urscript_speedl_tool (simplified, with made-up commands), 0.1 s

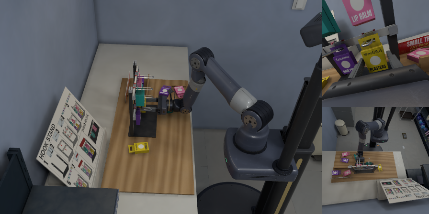R -53 1195 1420, -100 0 3, 3 0 100, 66. Base. Camera 1277, 2 65 76, 100 -3 0

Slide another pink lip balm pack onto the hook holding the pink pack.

speedl(in_tool([0.001, -0.003, -0.041, 0.00, 0.00, 0.00]), a=5)
rq_move(102)
set_base([0.000, 0.000, 0.00])
